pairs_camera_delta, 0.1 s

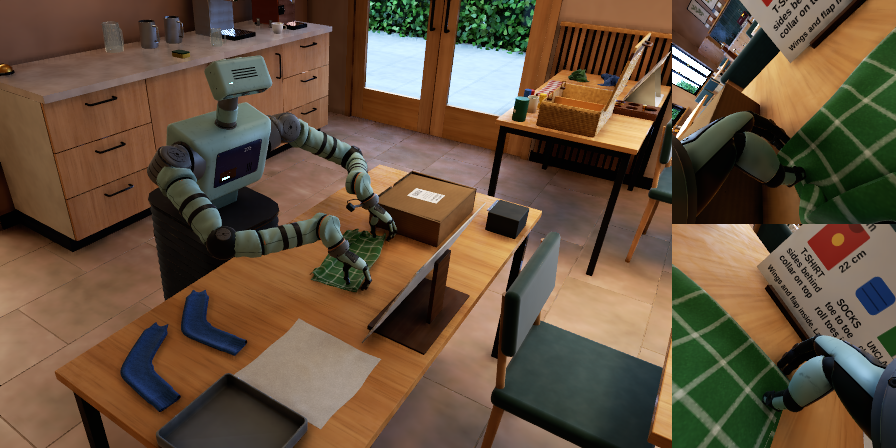R 60 176 1605, -2 87 50, 93 20 -32, 36, tips 12 15 105, 18 63 105, 3 64 106. L 155 42 1841, -3 86 50, -94 -19 28, 36, tips 13 -15 105, 18 -64 105, 4 -64 105. Base. Camera 968, 2 -87 -50

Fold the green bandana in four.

R: position x=+0 y=+2 z=+1 grip=-1 thumb thumb_x=+0 thumb_y=+0 thumb_z=+0 index index_x=+0 index_y=+0 index_z=+0 middle middle_x=+0 middle_y=+0 middle_z=+0 | L: position x=+0 y=+2 z=+1 rotation rx=+0.0 ry=+0.1 rz=+0.0 grip=+1 thumb thumb_x=+0 thumb_y=+1 thumb_z=+0 index index_x=+0 index_y=+0 index_z=+0 middle middle_x=-1 middle_y=+0 middle_z=+0 | base forward=+0 left=+0 turn_left=+0.0
